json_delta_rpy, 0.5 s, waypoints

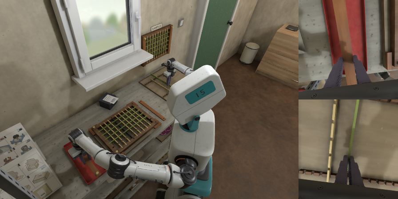R 286 -754 39, 1 0 -100, -50 -87 0, 5. L 620 208 111, 0 0 -100, -50 -87 0, 29. Base. Camera 136 623 1147, 17 -70 -69, -96 -26 2

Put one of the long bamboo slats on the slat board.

{"right": {"position": {"x": -0.3, "y": 0.5, "z": -13.8}, "rotation": {"roll": 0.0, "pitch": 0.1, "yaw": -0.2}, "grip": 0.00}, "left": {"position": {"x": 0.0, "y": 0.0, "z": 0.3}, "grip": 0.00}, "base": {"forward": -0.2, "left": 0.1, "turn_left": 0.0}}
